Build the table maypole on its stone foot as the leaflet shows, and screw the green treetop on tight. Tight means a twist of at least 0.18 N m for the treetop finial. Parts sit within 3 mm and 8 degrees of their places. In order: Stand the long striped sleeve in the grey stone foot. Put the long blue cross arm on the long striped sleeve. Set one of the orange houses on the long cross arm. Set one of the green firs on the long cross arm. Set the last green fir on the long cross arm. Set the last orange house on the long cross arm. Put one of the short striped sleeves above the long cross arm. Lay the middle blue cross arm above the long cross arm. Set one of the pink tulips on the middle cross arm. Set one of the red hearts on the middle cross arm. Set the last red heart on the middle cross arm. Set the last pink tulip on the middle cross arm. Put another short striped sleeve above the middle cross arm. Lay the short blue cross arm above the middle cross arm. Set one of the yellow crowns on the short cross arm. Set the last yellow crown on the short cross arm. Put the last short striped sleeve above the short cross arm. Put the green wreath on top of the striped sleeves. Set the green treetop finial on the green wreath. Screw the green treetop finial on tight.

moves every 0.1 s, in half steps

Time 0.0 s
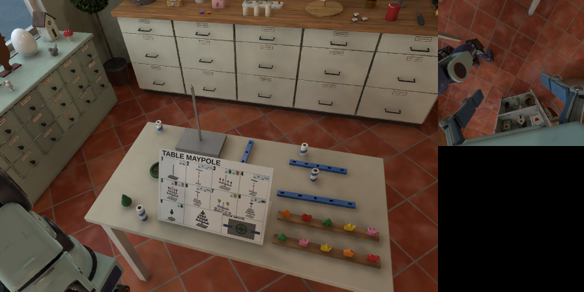C547 R473702258499600501594501467138e419579301

hold
R509494512503500499500
R523486532508500498492
R539476553512500495500
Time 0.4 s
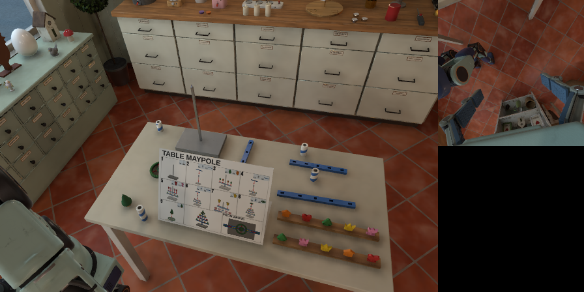C547 R477700262501600504594501467136e419579302

R552470570516500493469
R558466580517500494500
R561464582520500493463
R559464581520500493500
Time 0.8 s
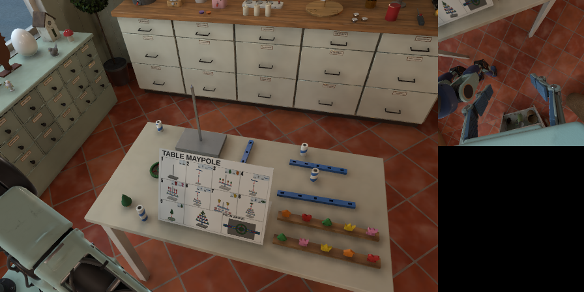C547 R488694277505599515594501467098e419578304

R560464579520500493465
R561464582520500493500
R559464581521500492479
R556464579521500492500
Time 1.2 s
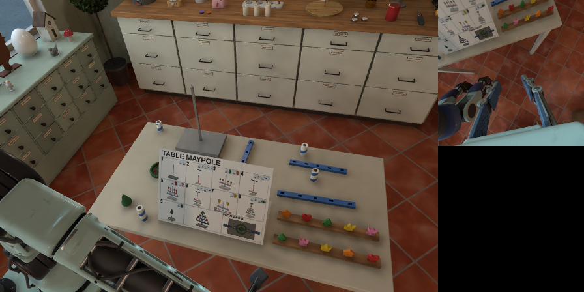C547 R501686295510595529594501467056e422579305

R557464577520500493500
R559464578520500493500
R559464578520500493500
R559464578518500492500
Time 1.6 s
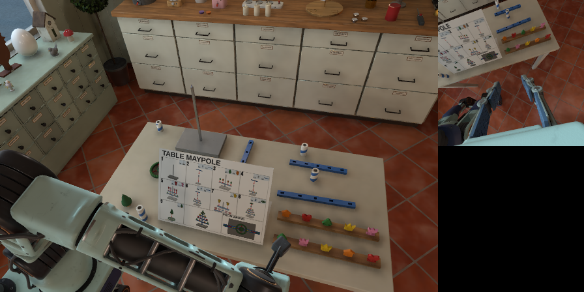C547 R515677314514589544594501467056e426581306

R559464578518500492500
R550470569517500494500e518512492
R539476553515500495500
R524486530509500496500
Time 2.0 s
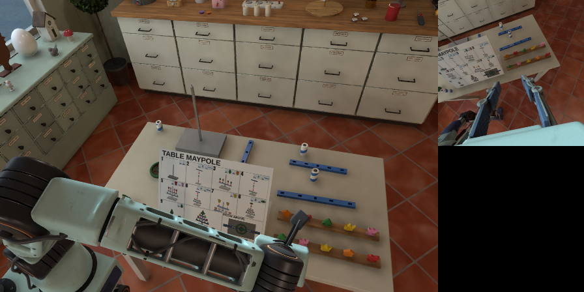C547 R525671327517583554594501467056e431583305

R509494512
hold
hold
R500500500
hold
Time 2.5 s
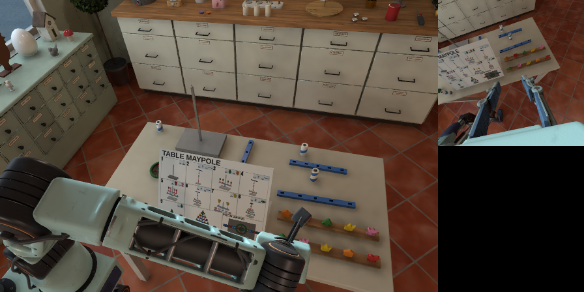C547 R526671328518582554594501467056e431584305

R500506500
R500518500e498518499
R500532500e497534501
R500534500e497538501
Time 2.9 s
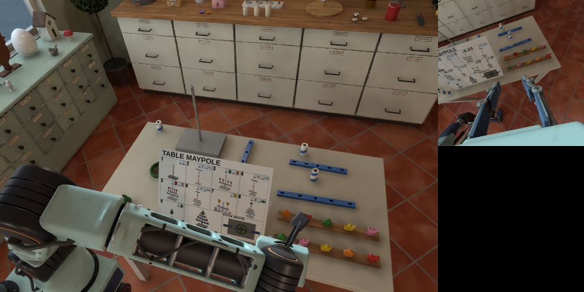C547 R526676328518582554594501467056e431587305

R500522500e497524501
hold
hold
hold
hold
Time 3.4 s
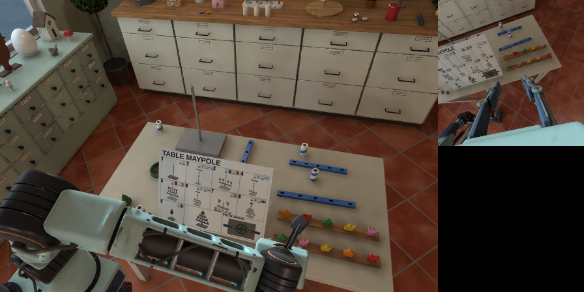C547 R526677328518582554594501467056e431590305

hold
B501499500
B502496500
B504491501
B506487501
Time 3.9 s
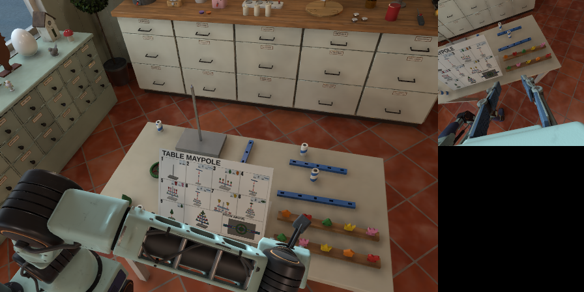C547 R527677328518582554594501467056e433590306

B508484501
B509481501
B511478502
B512475502
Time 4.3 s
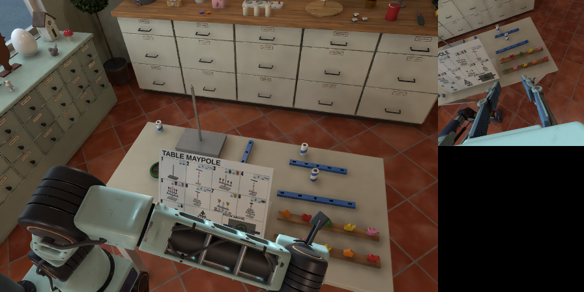C547 R535677330518582554595501468056e442590307

B514472502
B515470502
B516468502
B517465502
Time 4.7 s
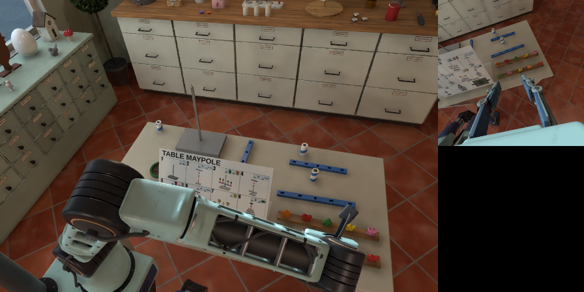C547 R549677332517582554595501468056e456590309

B518463502
B518463503
B519462503
B519462503
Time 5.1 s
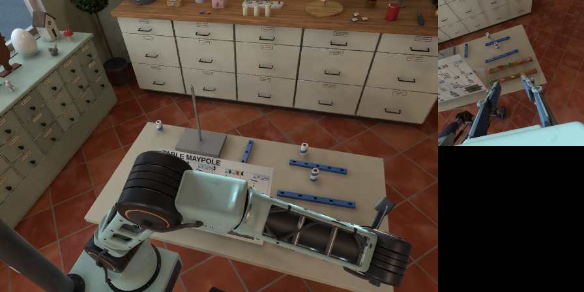C547 R569677336517582555595501469056e475590312

B519462503
B519462503
B518462502
B517464502
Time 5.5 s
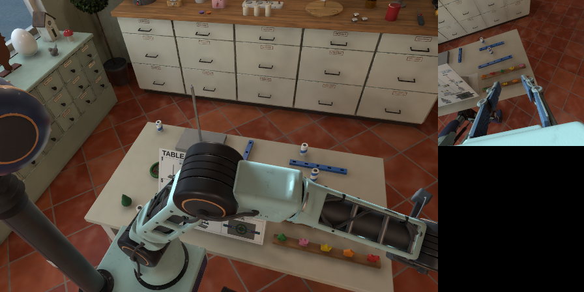C547 R587678340516582555595501470056e493590315

B517465502
B516467502
B516469502
B514472502
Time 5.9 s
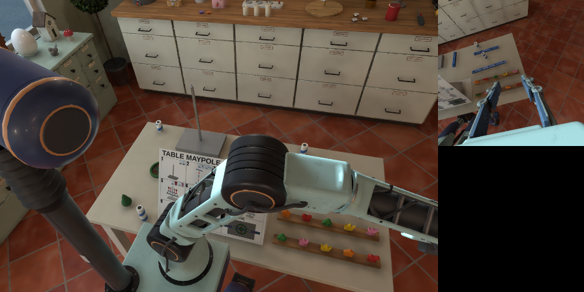C547 R603678343516582555596501470056e509591317

B513474502
B511476502
B510480502
B508483501
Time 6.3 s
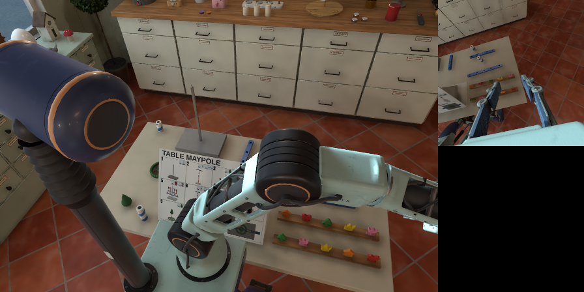C547 R615677346516582555596501471056e521591320

B506487501
B505490501
B503495500
hold
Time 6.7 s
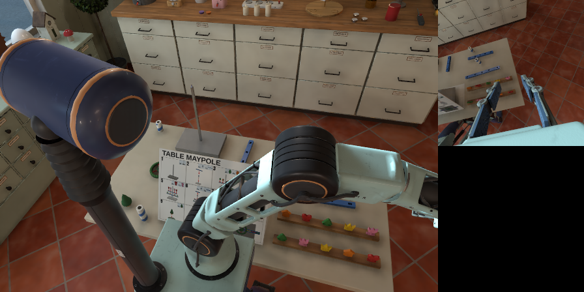C547 R619678347516582555596501471056e526591320

hold
hold
hold
R479512513495500501500
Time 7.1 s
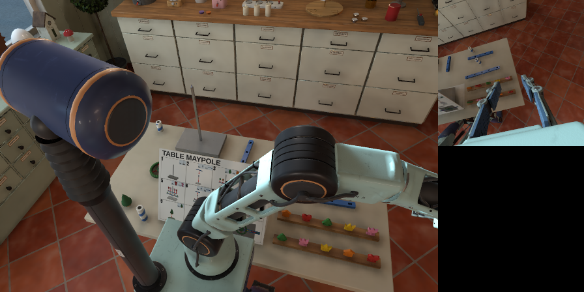C547 R619677347516582555596501471056e526591320

R453524528486500504500
R430534545478500506500
R418540549474500508500
R412542551474500508500
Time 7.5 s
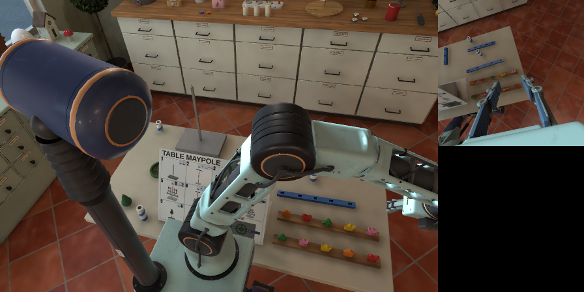C547 R605685355512590543596501471056e517584329

R412542551474502508500
R411542552473502510500
R412542551473500510500
R411544550473500510500
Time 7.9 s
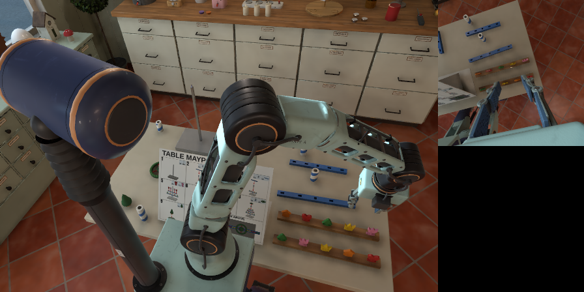C547 R586694366507597524595501470056e507580338

R410542547473502510500
R408540546473502510500
R409538544474502508497
R406536542476502509500
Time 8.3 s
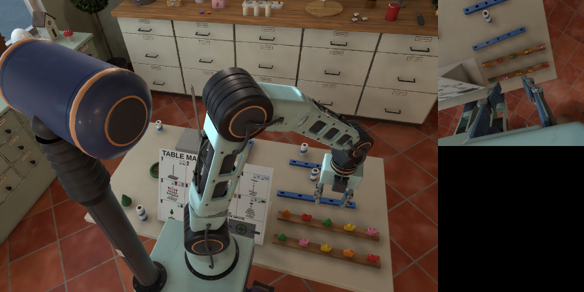C547 R566703376501600504595500468055e502579344

R401534539478504510500
R398530535478504510500
R396526532479504508500
R395520529482504508500
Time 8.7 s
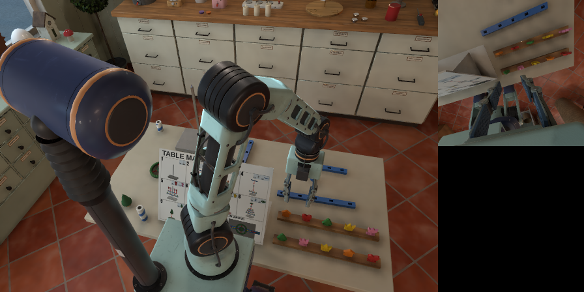C547 R544709384495599487594500466053e501579350

R394516526484506507500
R392514527487506506500
R390512526489506507500
R392510527491506507500e497502517
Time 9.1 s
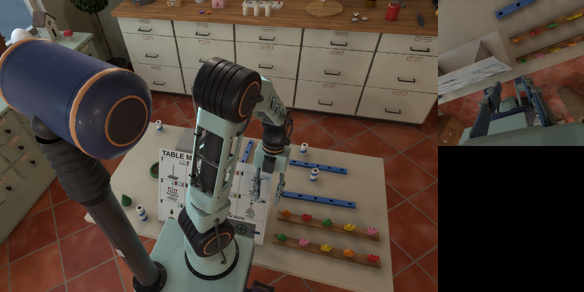C547 R524712389492597477593499463053e498579354

R393508528494508506497
R392506530497508505500
R391506531497508505500
R391506531500508504500
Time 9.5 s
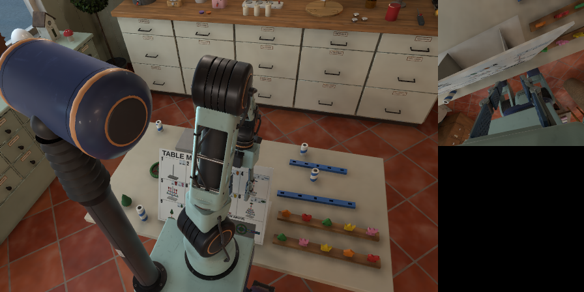C547 R498714396488595472591499458050e497580359

R393504532503510502500
R391504531507510500500
R390504533510508499500
R392506530514508496500
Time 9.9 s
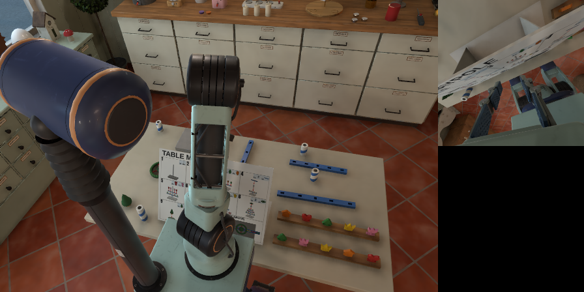C547 R474715402489596476588499453050e492580362

R392510527517510494500
R393516521519510491500
R395522517522510490500
R402526512523510488500e462506526
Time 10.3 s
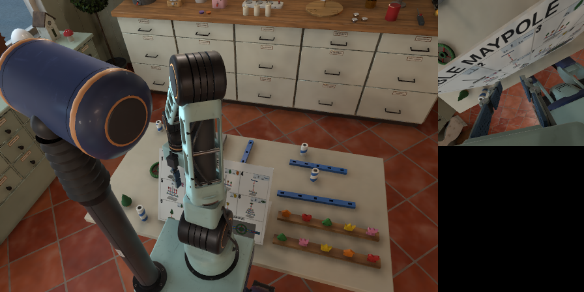C547 R452718407496599490585498447050e484581366

R407528508526508487500e452510530
R415530503526508487500
R420530497524508486500
R425530498524508486500
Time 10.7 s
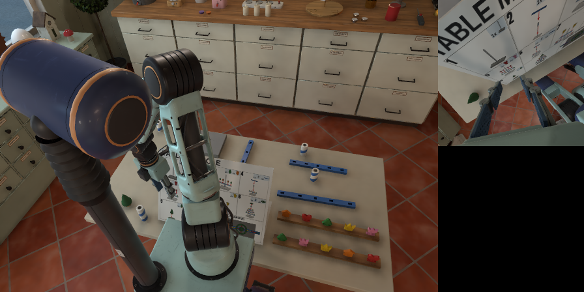C547 R435724407506600505582498443050e470584373

R424536495526508483500
R424538495527510481500
R422540494528510479500
R421542493531508479500
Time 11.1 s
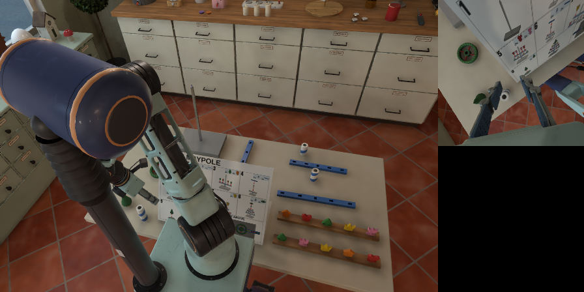C547 R417733406524594525577498437050e446593377

R432538493527508481500
R449528496520506486500
R473516498511502493500
R491506499
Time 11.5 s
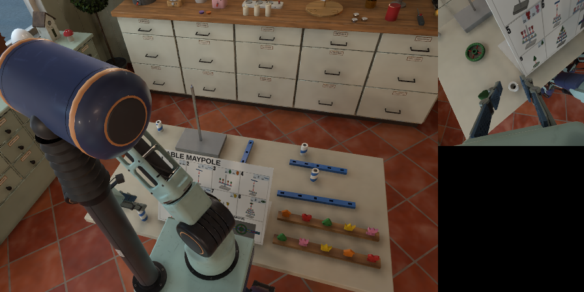C547 R405740405535585538574499433050e427604376

hold
hold
R500516500
R501530498
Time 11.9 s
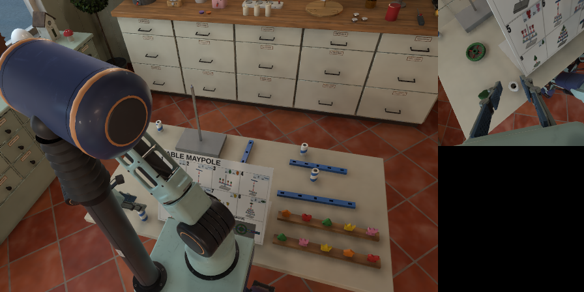C547 R405741405535586538575499434050e426605376

R501540498e482526515
R501540498
R501538498
R501532498
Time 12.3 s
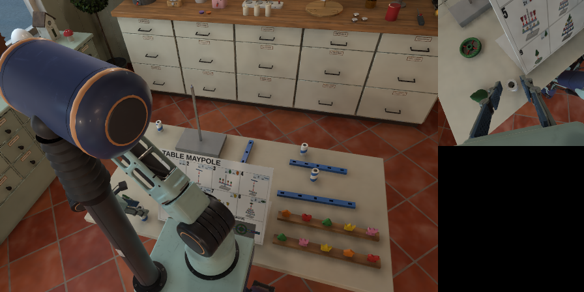C547 R405749405535585538575499433050e422611379

R501518498
hold
hold
R500500500
R500500500500500500460
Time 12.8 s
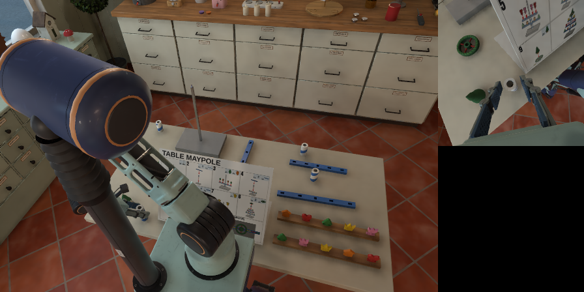C547 R406752405535586538575499434050e420613379

R500500500500500500460
R500500500500500500460
R500500500500500500460
hold
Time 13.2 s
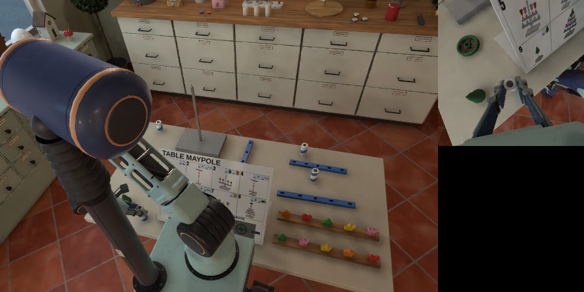C547 R406752405535586538575499433027e420613379

hold
R500496500
R500478500
R501456505499498502500
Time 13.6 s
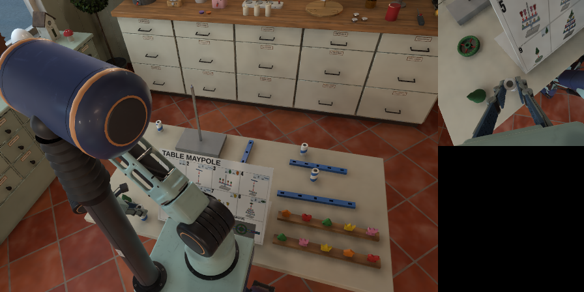C547 R406750405535586538575499434026e421611378

R505436526497488501500
R510424550498478499500
R512422567498472499500
R512424574499468502500
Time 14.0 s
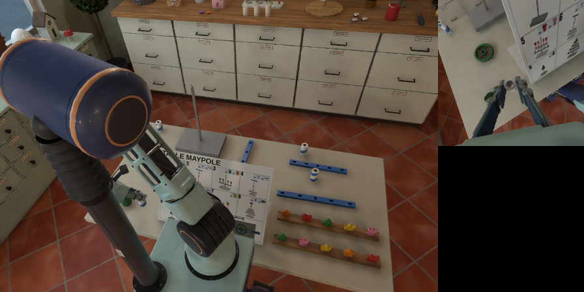C547 R407737412529586541582499443026e434599377

R513426577499466502500
R515428578500466500500
R517432577500466500500
R521432579500466500500
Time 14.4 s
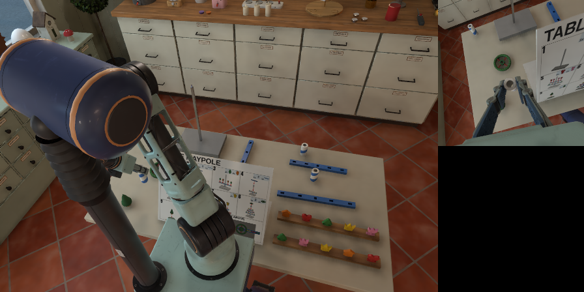C547 R410719431516587546595500468026e450590375

R524432579500466500500
R528430579500466500500
R534434576500466500500
R542434575500464500500
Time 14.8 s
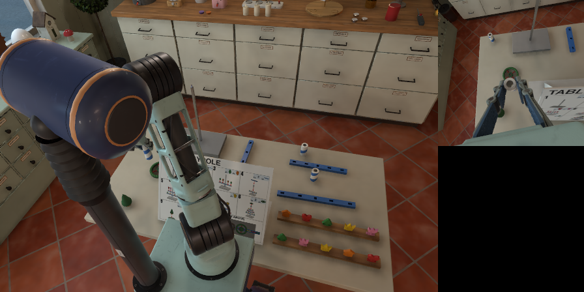C547 R416705448503588548600500493026e464584371

R546436576500464500500
R550438573501464498500
R551440571501464498500e560498505
R553440572501464498500
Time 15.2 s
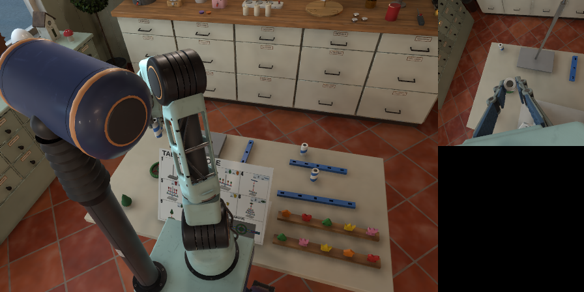C547 R425693462492588547599500517026e477582370

R557444573503466499500
R555446572502464501500
R556446570502464501500
R560444572503464499500
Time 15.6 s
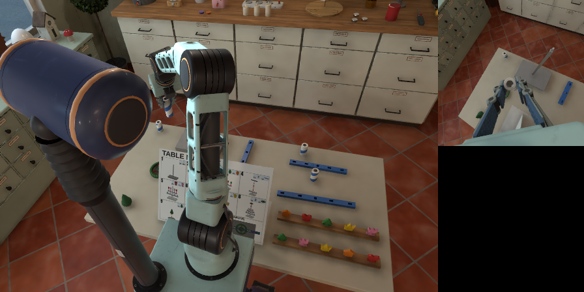C547 R439678479478588543589501545026e491585376

R558446571504464500500
R555450572503464502500e572548556
R558450575503464502500e567558567
R557456573502468501500
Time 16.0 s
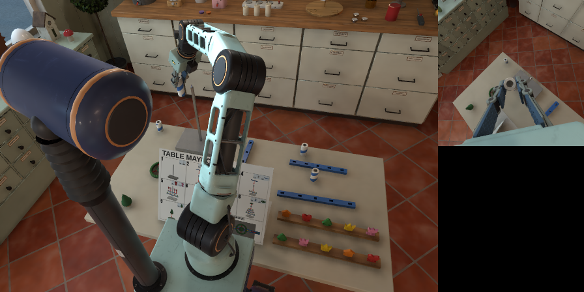C547 R451667495466587537574501567026e506595387

R546466560502474501500
R532480544502482501500
R518490524503490499500
hold
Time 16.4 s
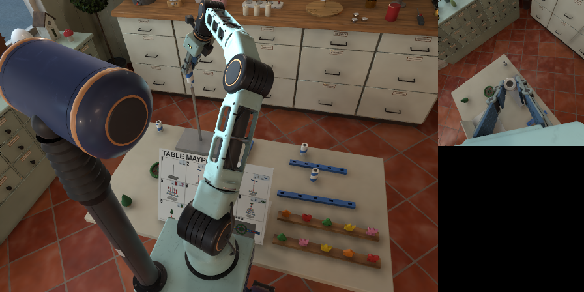C547 R459661505460586532563501577026e510604397

R498498499
hold
R500504500
R500516500499500502500
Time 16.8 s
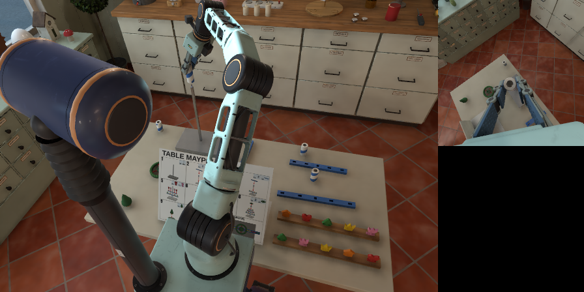C547 R459661505461586532563500577026e509604397

R499528502
R499534502
R500530500
R501526498
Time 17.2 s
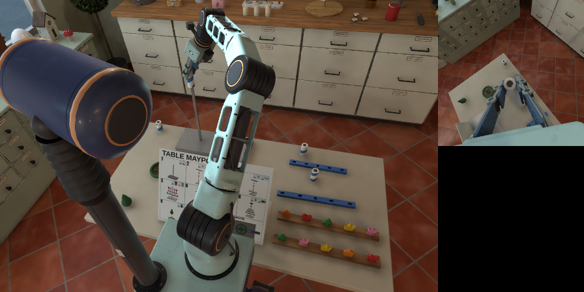C547 R459668505460586532563501577026e511605398

R501530498
R500550500
R500572500
R500590500
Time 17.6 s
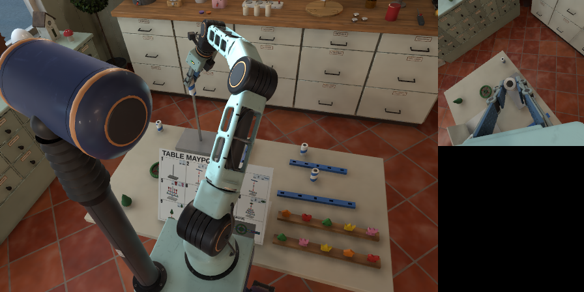C547 R459676505460586532563501577026e513607399

R500600500
R500604500
R500600500e518540524
R500602500500500500500e517544526
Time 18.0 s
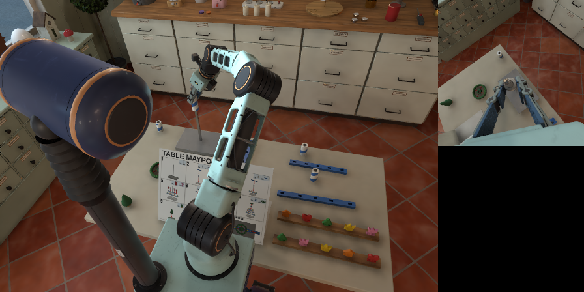C547 R459701505460586532563501577026e516614403

R500602500
R500604500
R500602500
R500602500
